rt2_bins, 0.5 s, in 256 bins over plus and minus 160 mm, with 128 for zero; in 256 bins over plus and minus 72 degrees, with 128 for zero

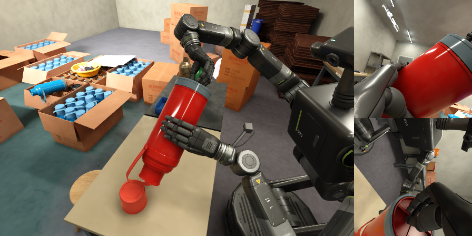R 575 -41 359, 29 66 -69, -94 34 -7, 3, tips 14 35 126, 21 55 126, 4 52 126, -12 51 122, -27 53 110. L 622 59 265, 66 -71 -23, -63 -37 -68, 96, tips -5 3 121, 20 -126 112, 3 -126 114, -13 -125 110, -29 -120 90. Camera 638 487 634, 0 -79 -62, -100 -3 4

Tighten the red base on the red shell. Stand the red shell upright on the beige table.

0 123 132 129 141 158 99 255 133 161 105 127 109 117 129 118 122 129 122 125 128 127 128 129 127 128 125 123 133 0 128 128 128 128 128 128 128 128 128 128 128 128 128 128 128
